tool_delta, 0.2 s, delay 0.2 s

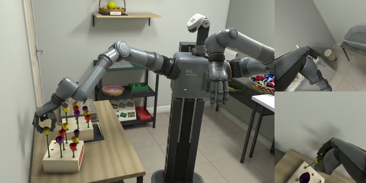R -385 603 967, -1 100 -1, -99 -1 -16, 28, tips 16 23 124, 25 67 125, 6 68 124, -13 42 57. L 316 398 932, 0 100 0, 1 0 100, 96, tips 17 13 122, 29 -106 123, 6 -107 125, -18 -107 121. Base. Camera 828, 1 39 92, 100 -4 0

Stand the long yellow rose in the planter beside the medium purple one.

R500499509500500500485t502512497i499493498m500496499r500499501 L500500500 B500500500
